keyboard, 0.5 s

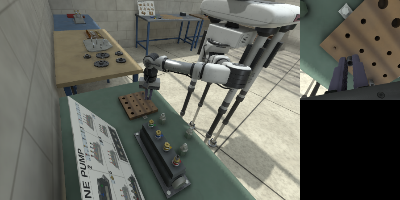R 30 511 641, 0 100 0, -100 0 3, 11. Base. Camera 596, 5 64 77, 100 -8 0

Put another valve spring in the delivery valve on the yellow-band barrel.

> d20 r49 s100 x11
